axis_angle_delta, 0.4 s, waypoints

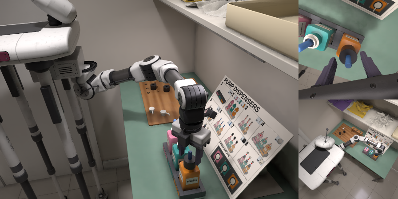R 590 -511 165, 0 0 -100, 58 -81 0, 54. Base. Camera 406 -1011 703, 11 85 -52, 98 -17 -6

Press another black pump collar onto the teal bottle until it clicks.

position: 0.8 5.9 5.8; rotation: 0.17 -0.56 0.81 0.1; gripper: 5.7
base: 0.0 0.0 0.0
